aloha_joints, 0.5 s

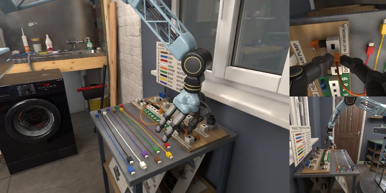R joints -3 67 -37 86 -122 -51 -53, 763 -223 64, 1 13 -99, -99 11 0, 8, tips 0 -18 176, 30 106 171, 0 13 178, -30 106 171. Torso joints 649. Base. Camera 354 -707 447, 40 84 -36, 90 -44 -2
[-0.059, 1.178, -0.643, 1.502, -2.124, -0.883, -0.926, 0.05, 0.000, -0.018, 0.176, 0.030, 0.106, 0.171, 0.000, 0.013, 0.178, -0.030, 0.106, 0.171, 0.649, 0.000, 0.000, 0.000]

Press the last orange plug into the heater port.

[-0.051, 1.174, -0.658, 1.469, -2.170, -0.935, -0.942, 0.00, 0.000, 0.003, 0.166, 0.030, 0.100, 0.174, 0.000, -0.019, 0.160, -0.030, 0.098, 0.174, 0.649, 0.000, 0.000, 0.000]
